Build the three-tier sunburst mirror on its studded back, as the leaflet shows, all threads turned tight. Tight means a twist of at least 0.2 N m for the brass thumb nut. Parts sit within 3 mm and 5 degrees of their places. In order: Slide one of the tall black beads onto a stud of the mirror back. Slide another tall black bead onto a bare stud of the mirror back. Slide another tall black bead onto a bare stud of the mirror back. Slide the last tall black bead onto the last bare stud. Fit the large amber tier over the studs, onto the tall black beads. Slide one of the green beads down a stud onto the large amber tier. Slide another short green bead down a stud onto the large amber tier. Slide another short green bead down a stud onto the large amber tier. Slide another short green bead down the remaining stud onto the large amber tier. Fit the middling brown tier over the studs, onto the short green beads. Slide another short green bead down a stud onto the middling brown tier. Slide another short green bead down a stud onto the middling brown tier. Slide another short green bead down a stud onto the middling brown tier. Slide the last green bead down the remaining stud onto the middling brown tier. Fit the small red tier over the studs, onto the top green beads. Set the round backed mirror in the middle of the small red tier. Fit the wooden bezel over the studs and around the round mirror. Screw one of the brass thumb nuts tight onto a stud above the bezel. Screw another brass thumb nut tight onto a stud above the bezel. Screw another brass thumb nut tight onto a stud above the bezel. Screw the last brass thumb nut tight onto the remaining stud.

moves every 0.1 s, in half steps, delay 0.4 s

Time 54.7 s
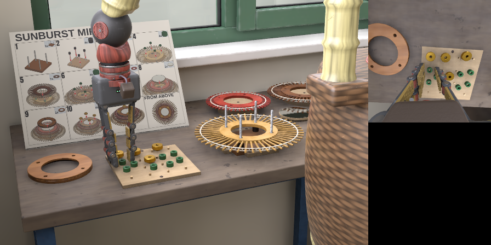C520 R460611510500600500590500545027e512453486

hold
R504496499
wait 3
R502496499500500500482
hold
hold
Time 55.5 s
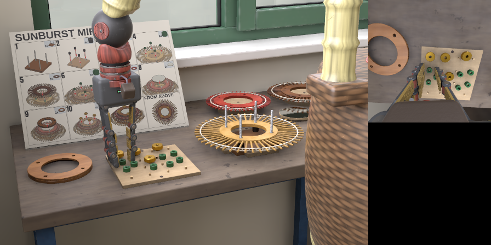C520 R460611510500600500590500545027e512453486

hold
hold
hold
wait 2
R501490497500500500495
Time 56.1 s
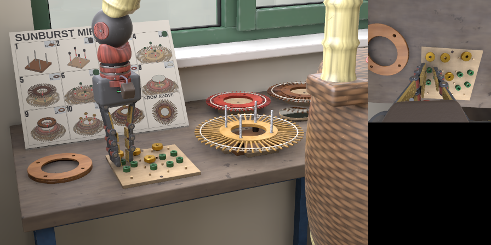C520 R460611510500600500590500545015e512453486

R501478497
R502458499
R504438499
R509420501
R522406504
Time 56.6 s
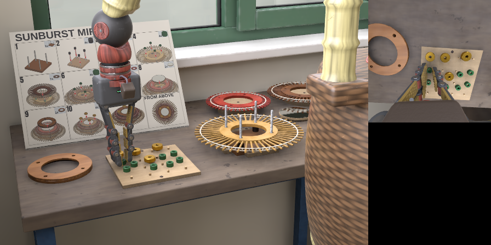C520 R460611510500600500590500545014e512452486

R545408509
R571426518
R593454523
R603478526
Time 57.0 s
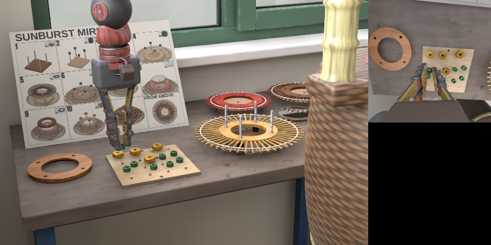C520 R461600510500600500590500545014e516444484

R607492527
R609496526
R608498524
R608498524
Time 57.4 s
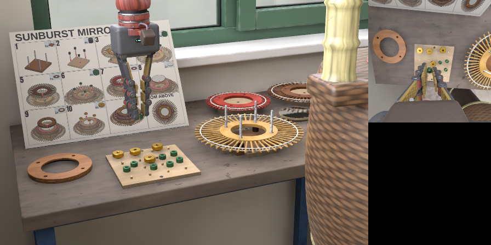C520 R473585513499600500590501545014e529430483

R609498526
R610496528
R605500526
R598506524
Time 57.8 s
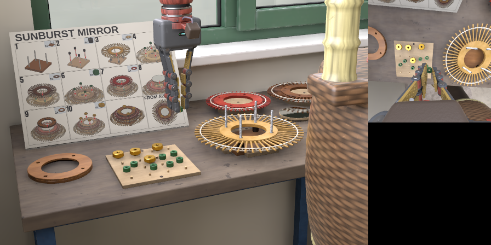C520 R495584519499600500590501544014e540425487

R575514518
R543524510
R517524501
R504514499
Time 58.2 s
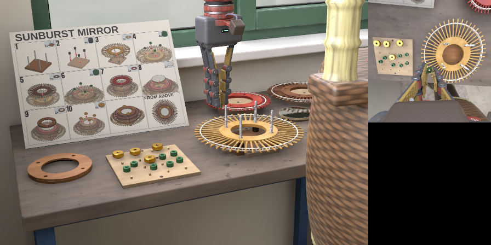C520 R517584525499600500590501545014e551421491

hold
R504496499
hold
hold
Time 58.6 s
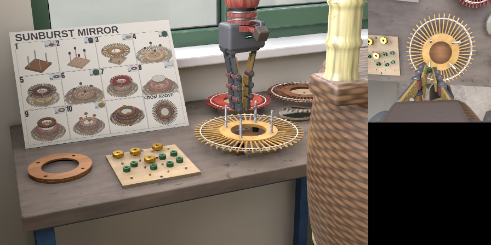C520 R527588527500600500590500544014e554423495

R500502500
R500508500
R502512499
R502516499
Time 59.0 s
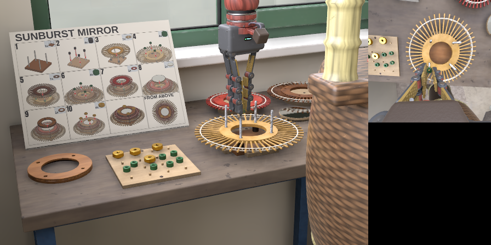C520 R527589527500600500590500545014e554424495

R502528499
R504540499
R503546497
R500542500
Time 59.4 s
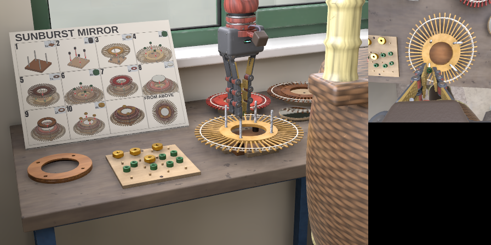C520 R527591528500600500590500545014e553425496

R501532497
R504520499
R504506499
hold
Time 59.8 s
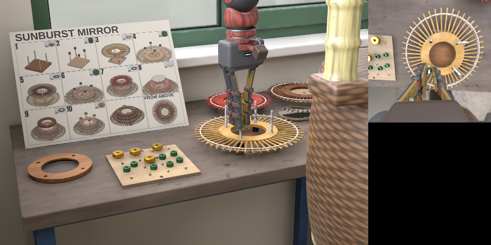C520 R527599528500600500590500544014e550431500

hold
R501500497500500500514
hold
hold
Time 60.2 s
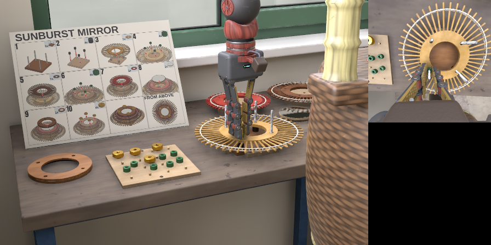C520 R527604528500600500590500545014e548435503

hold
hold
R502496499
hold
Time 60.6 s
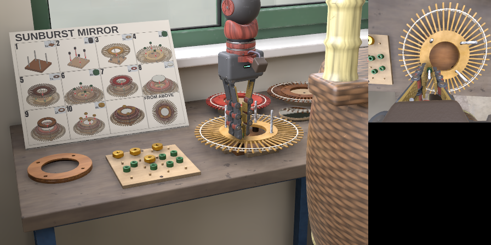C520 R527604528500600500590500544013e548435503

R504494499
R504486499
R502474499
R502448499
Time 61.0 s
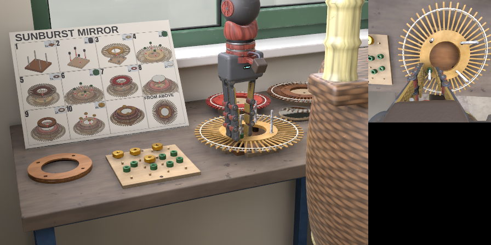C520 R527605528500600500590500545028e548435503

R499428496
R480422490500502500500
R457434478
R427462467500506500500
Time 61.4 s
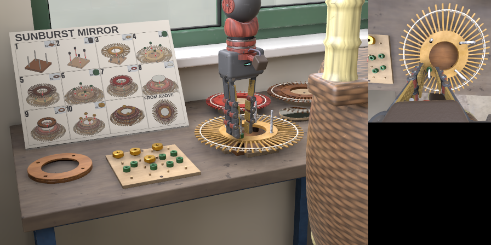C520 R527603528500600500590500545028e549433502

R405488459498510501500
R393500454498514501500
R393502452498516501500
R394500452499518503500
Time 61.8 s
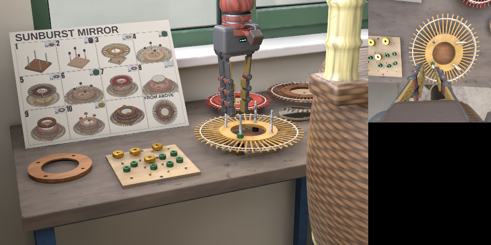C520 R523588526500600501590500544028e552423493

R396500451499518503500
R396500451499516503500
R395504453499516503500
R400518456499516503500
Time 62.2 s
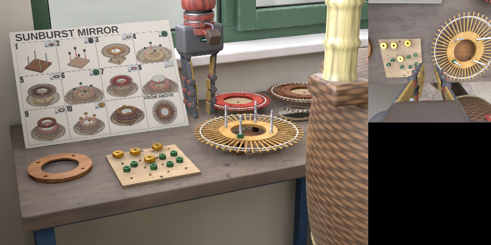C520 R504587518501600501593499537028e541425487

R412538461499516503500
R433562469499512503500
R455578478501508502500
R482576489501504502500
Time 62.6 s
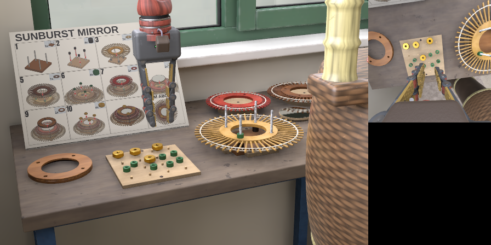C520 R480588507501600500597499524028e529430481

R496562495
R504542499
R502528499
R502512499
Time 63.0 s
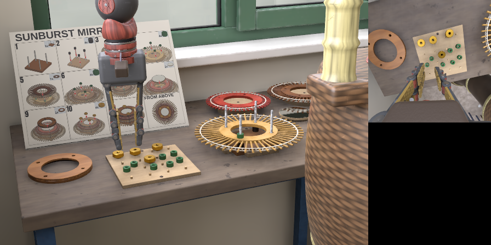C520 R465600501501600500599499516028e517442479

hold
R502496499
hold
R502496499500500500481
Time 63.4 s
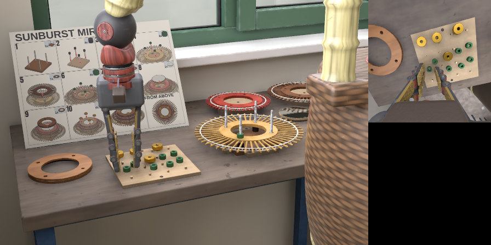C520 R464610500501600500599499515028e513450480

hold
hold
hold
hold
hold
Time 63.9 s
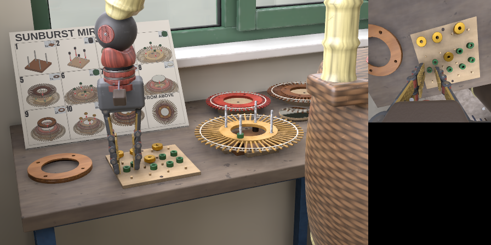C520 R464611500500600500599499515028e512450481

hold
hold
hold
R502484499
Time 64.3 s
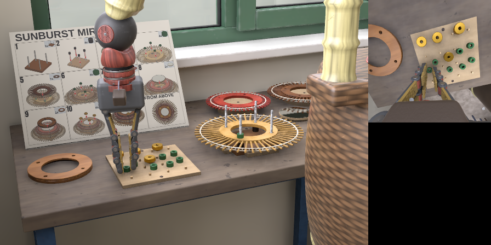C520 R464611500501600500599499515014e512450481

R504468499
R502444499
R506426500
R513406508
R529402520
